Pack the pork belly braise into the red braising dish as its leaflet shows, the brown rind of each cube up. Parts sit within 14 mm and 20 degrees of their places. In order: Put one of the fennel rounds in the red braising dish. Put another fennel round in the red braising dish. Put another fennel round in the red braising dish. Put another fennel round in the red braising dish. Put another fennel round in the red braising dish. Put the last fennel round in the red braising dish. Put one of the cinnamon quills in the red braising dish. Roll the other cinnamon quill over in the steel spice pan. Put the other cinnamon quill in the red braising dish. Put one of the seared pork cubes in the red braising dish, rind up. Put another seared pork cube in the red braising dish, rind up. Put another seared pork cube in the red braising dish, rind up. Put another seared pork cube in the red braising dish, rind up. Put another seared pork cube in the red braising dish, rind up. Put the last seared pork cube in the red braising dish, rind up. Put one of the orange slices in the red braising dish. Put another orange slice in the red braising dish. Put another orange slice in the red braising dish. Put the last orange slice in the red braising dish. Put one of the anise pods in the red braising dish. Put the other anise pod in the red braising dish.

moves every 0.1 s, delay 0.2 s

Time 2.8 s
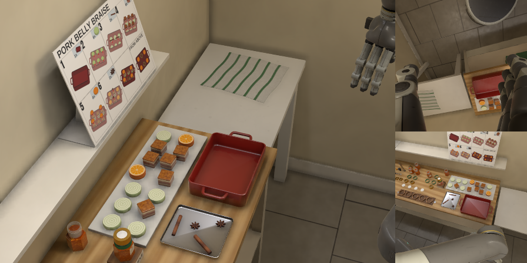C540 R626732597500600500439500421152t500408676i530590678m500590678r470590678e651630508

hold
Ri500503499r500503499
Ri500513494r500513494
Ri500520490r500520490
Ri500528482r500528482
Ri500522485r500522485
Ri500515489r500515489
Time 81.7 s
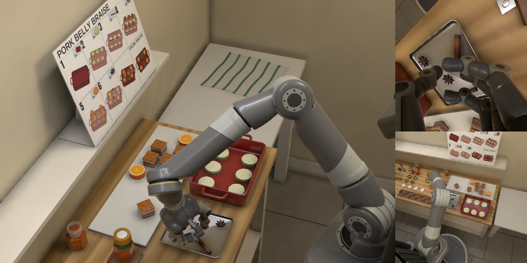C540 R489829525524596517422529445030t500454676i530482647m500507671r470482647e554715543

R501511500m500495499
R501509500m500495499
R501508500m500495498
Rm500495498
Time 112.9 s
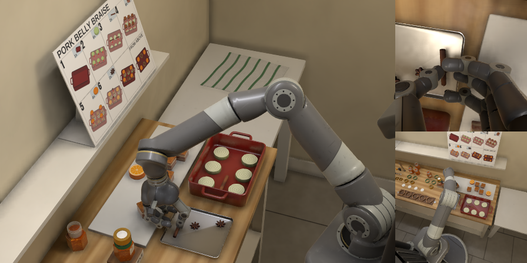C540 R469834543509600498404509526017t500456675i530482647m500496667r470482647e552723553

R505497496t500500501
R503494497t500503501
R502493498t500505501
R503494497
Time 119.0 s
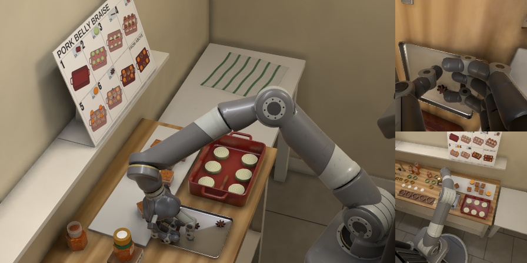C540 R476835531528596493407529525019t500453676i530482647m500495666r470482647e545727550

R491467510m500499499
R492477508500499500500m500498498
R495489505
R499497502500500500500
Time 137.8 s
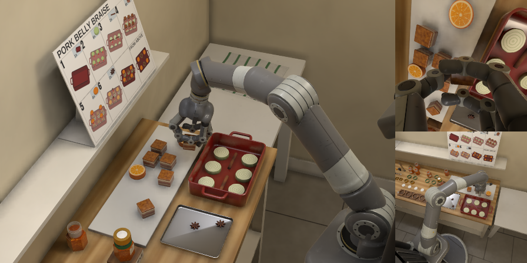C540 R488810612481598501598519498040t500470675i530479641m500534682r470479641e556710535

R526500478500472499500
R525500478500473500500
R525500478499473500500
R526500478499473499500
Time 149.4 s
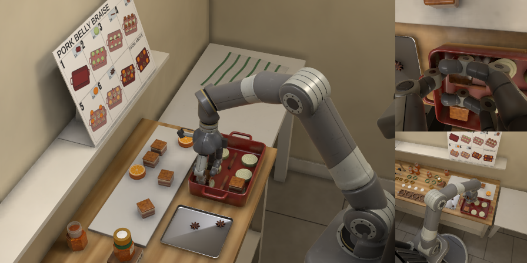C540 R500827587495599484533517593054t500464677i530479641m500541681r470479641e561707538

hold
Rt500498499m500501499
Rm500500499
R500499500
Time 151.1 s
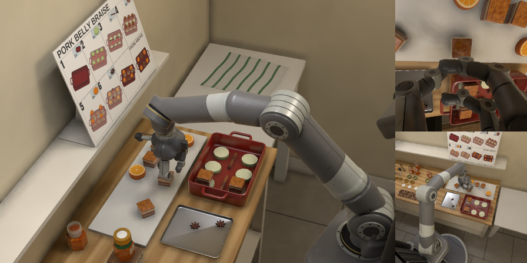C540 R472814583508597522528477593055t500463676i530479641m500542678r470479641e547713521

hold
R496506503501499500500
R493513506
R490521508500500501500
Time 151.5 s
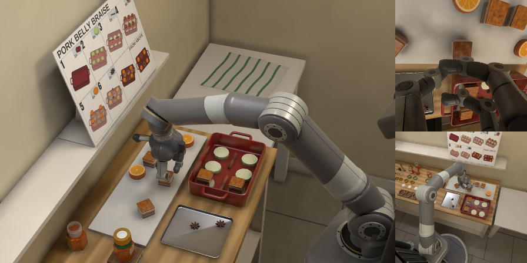C540 R471814583508597523528476593055t500463676i530479641m500542678r470479641e546714521

R489525509
R492523507
R495519504
R498514502
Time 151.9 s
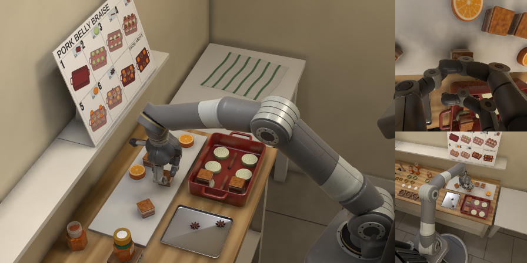C540 R467822586507597523528476593055t500463676i530479641m500542678r470479641e541719523

R500512500
R500506500
hold
R500500500
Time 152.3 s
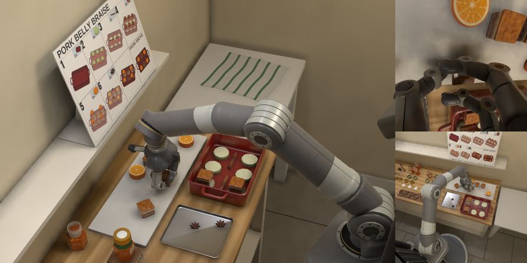C540 R466830587507597523528476593055t500463676i530479641m500542678r470479641e538722524

hold
Rm500493500
Rt500503500m500496501
Rt500504500
Rt500505500m500496501
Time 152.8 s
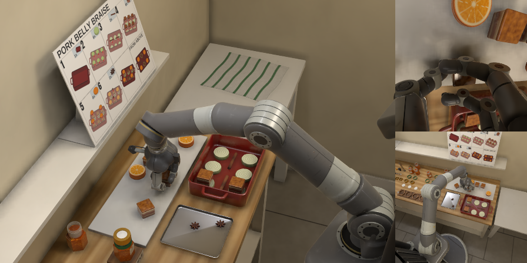C540 R466830587507597523528476593054t500464676i530479641m500542678r470479641e538722524

Rt500502500m500496501
Rm500496501
Rm500496501
Rm500496501
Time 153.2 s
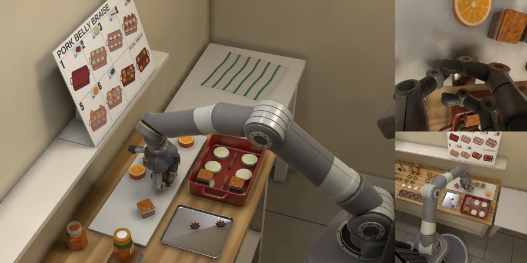C540 R466830587507597523528476593045t500468676i530479641m500537680r470479641e538722524

Rm500496501
Rm500495501
Rm500495500
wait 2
R500492500t500501500
R500482500t500502500
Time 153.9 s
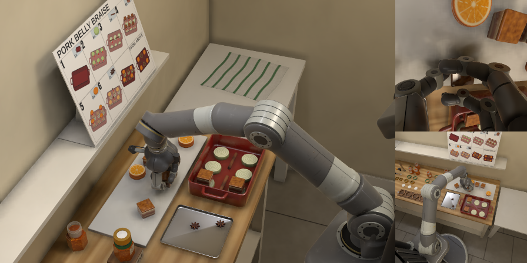C540 R466830587507597523528476593042t500467676i530479641m500532682r470479641e538722524

R501469500t500503500
R505462501
R520465508
R537474515
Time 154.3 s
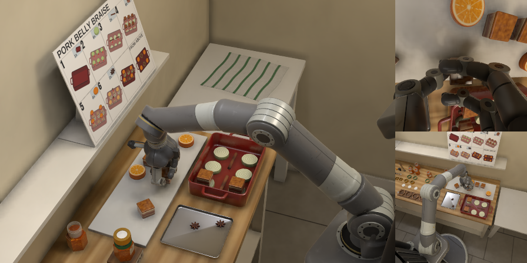C540 R466822587506597523528476593041t500467676i530479641m500531682r470479641e541720524

R548486519500501500500
R552495519500502499500
R553500520500502499500
R553500521
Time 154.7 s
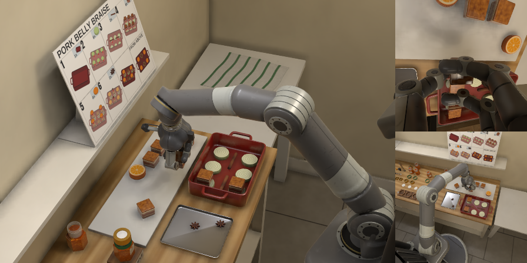C540 R480811593506597524528476593040t500468676i530479641m500532682r470479641e552710523

R553499520500501500500
R553499519500502500500
R554500520500502499500
R553501520
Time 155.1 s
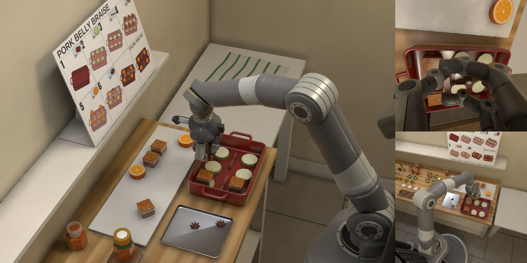C540 R504811601506597524530475592040t500468676i530479641m500532682r470479641e565702524

R550504519500501499500
R544507517
R533508513500501500500
R522507508
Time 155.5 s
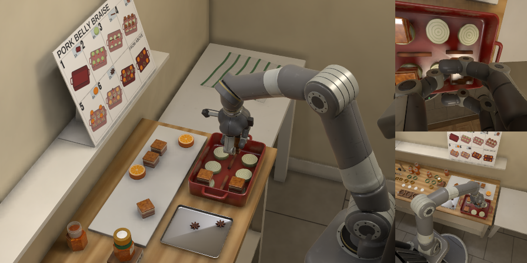C540 R527812610507597524532475592040t500468676i530479641m500532682r470479641e575697526

R512504504
hold
R500500500
hold
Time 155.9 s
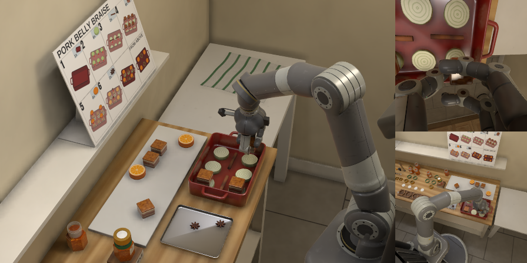C540 R538815614507597523532476591040t500468676i530479641m500532682r470479641e578696527

R500501499
R500510499499501499500
R500519498
R500523499
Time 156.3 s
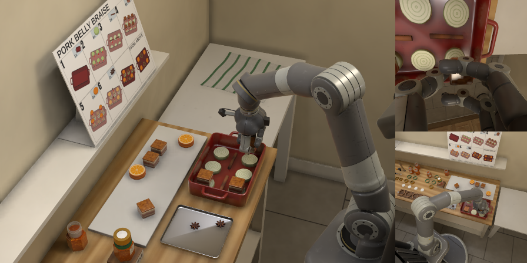C540 R538815614508597524532475591040t500468676i530479641m500532682r470479641e578696527

R500521499
R500517500
R500513500
R501507500
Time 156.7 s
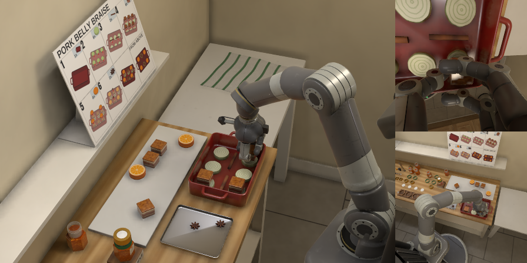C540 R538824613509597522533476591040t500468676i530479641m500532682r470479641e573699530

hold
hold
hold
Rt500490500m500507500
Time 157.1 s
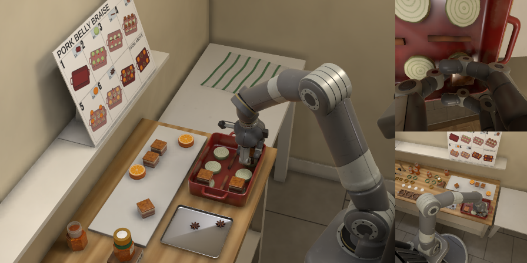C540 R538828613508597522533476591041t500468676i530479641m500532682r470479641e572700531

hold
Rt500490500m500507500
Rt500491500m500503499
Rt500496500m500502499
Rt500499500m500502499
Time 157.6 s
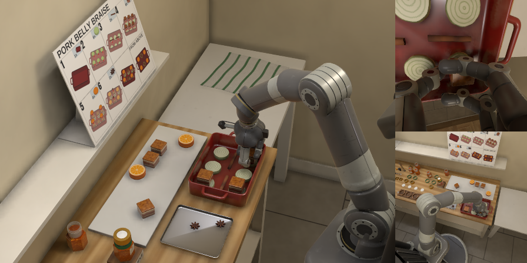C540 R538828613508597522533476591056t500459676i530479641m500539682r470479641e572700531

Rm500502499
Rm500501499
Rm500500499
Rm500499499
hold
Rm500498499
R500498500m500499499
R500490500
R498480500500499500500
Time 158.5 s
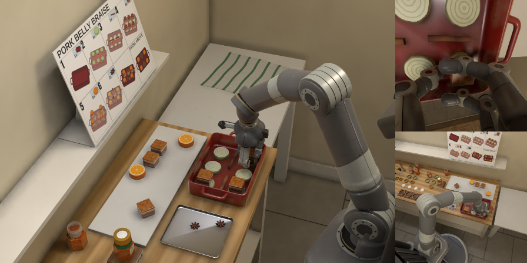C540 R538828613508597523533476591059t500457676i530479641m500539679r470479641e572700531

R489470500500494500500
R478467500500488500500
R464478501500482500500
R455493501500477499500
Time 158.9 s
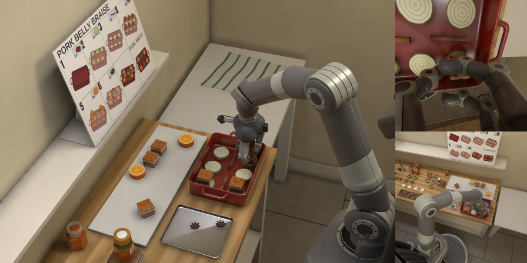C540 R536820613507597523529476592058t500457676i530479641m500538678r470479641e575698529

R453500502500474499500
R456500502500474500500
R459500501500474501500
R460501501500474501500
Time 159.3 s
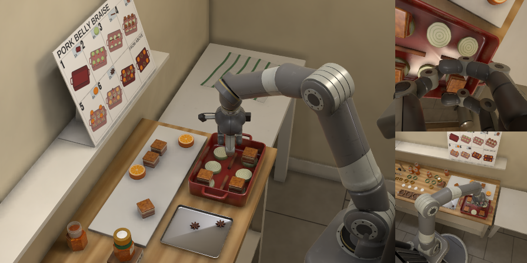C540 R518814614501597524497476597058t500457676i530479641m500538678r470479641e572699530

R461501501500474501500
R461500502499474501500
R461500502499475501500
R460501502500475501500
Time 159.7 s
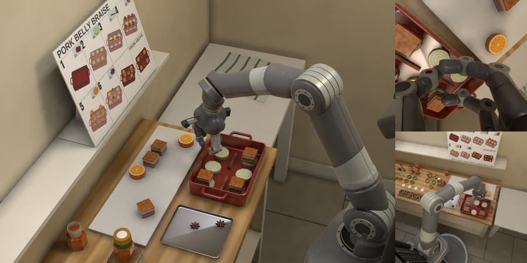C540 R500814614491597522460476588058t500457676i530479641m500538678r470479641e567703536

R458501502500474501500
R456500502500474501500
R455500502500476501500
R456500501500479501500
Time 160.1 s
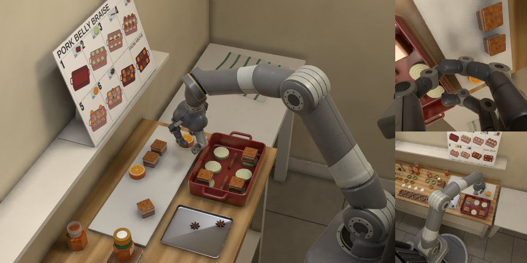C540 R481814615484597516429477566058t500457676i530479641m500538678r470479641e561710544

R465501501500485501500
R476501501500490501500
R488500500
R496499500500499501500
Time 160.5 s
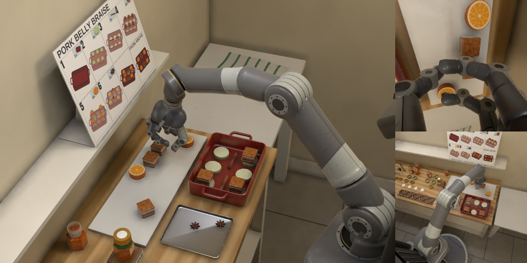C540 R463814616480597510412477541058t500457676i530479641m500538678r470479641e553721551

hold
hold
R496506498
R491512495500500501500
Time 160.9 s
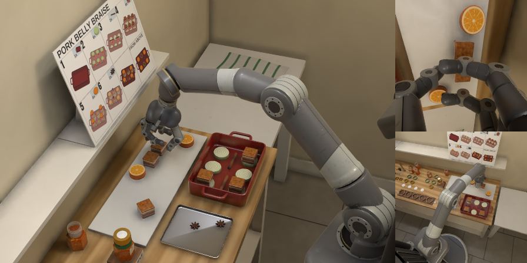C540 R460814616479597509410477537058t500457676i530479641m500538678r470479641e552723553

R487520492
R486524491500501501500
R490522494
R494519497
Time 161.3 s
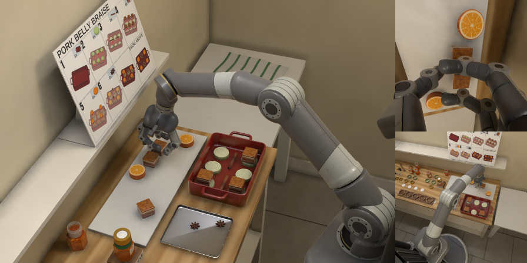C540 R456819614478597509410476537058t500457676i530479641m500538678r470479641e549725553

R498514498
R499512499
hold
R500502500
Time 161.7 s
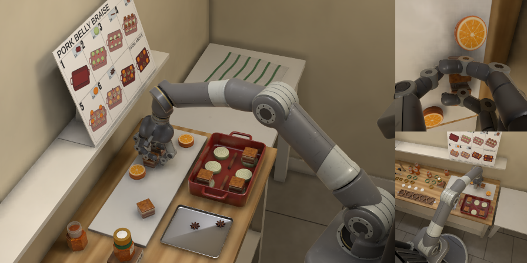C540 R453828612477597509411476538058t500457676i530479641m500538678r470479641e546729553

R500501500
hold
Rm500494500
Rt500506500m500496501
Rt500511500
Rm500496501
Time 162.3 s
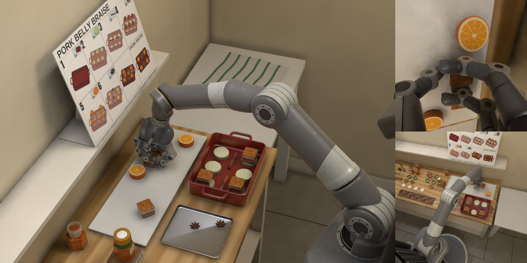C540 R453829612477597509411476538057t500457676i530479641m500538678r470479641e546730554

Rm500496501
Rm500496501
Rt500504499m500496501
Rt500506499m500496501
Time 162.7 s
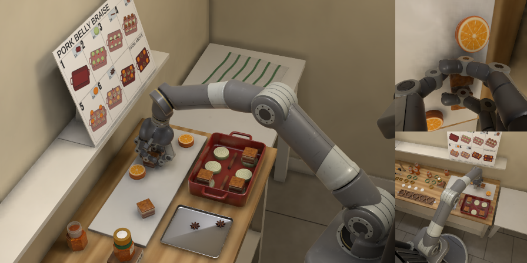C540 R453830612477597509411475538043t500466676i530479641m500533680r470479641e546730554

Rt500507499m500495501
Rt500507499m500494500
hold
hold
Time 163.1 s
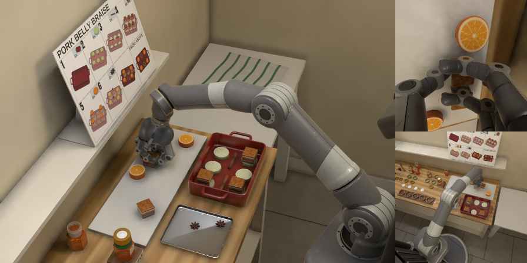C540 R453830612477597509411475538041t500469676i530479641m500533682r470479641e546730554

R500491500
R500481500
R501468500
R505462501500503500500
R518464503500513500500
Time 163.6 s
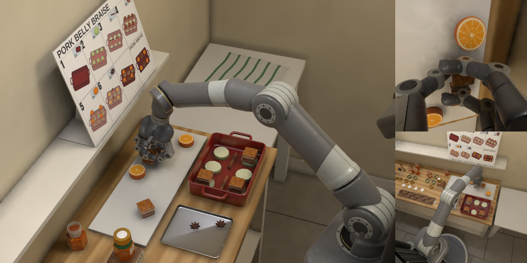C540 R453826612477597509411475538040t500469676i530479641m500533682r470479641e547728553

R531474505500522500500
R537486506500526500500
R538496506500527499500
R535500506500527499500
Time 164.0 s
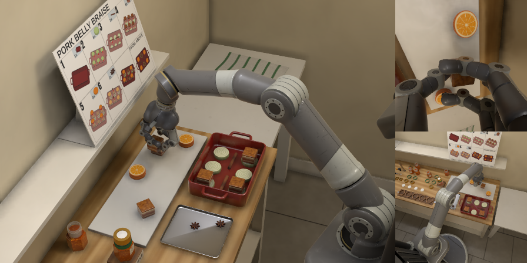C540 R460811613479597514419475554040t500470676i530479641m500533682r470479641e552719548

R533500507500527499500
R532500506499527499500
R532501506499527499500
R532500505500527499500
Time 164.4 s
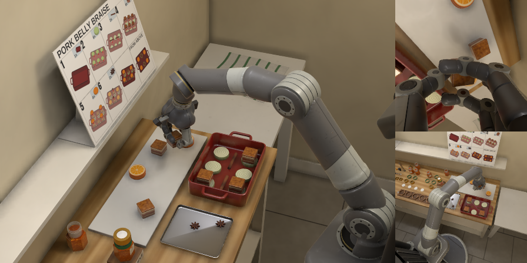C540 R476810616486597521448475582040t500470676i530479641m500533682r470479641e557712541

R533500505500527499500
R534500506500527500500
R535502507500526500500
R536505507500525499500
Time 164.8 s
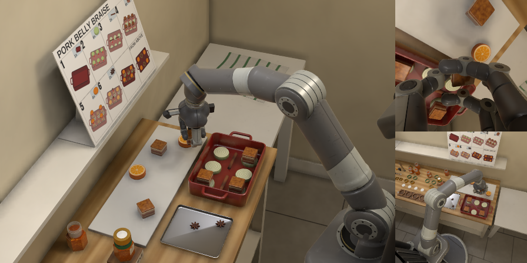C540 R491810618495597524486476596040t500470676i530479641m500533682r470479641e559709536

R534507506500523499500
R529508506500518499500
R522507505500512499500
R512505502500506499500
